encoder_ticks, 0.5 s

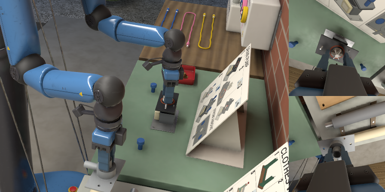R joints 23 4 104 0 -108 -23, 424 -365 992, 0 0 -100, -1 -100 0, 27. L joints -17 12 86 0 -98 36, 492 92 946, 1 0 -100, 33 -94 0, 46. Torso joints 845. Base. Camera 685 -1128 1717, -19 82 -53, 96 27 8
2314,2093,3236,2048,814,1789,27,1858,2180,3032,2047,936,2461,46,845,0,0,2048

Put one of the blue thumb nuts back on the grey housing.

2172,2073,3272,2048,800,1924,0,1895,2150,3137,2052,861,2471,46,845,0,0,2048
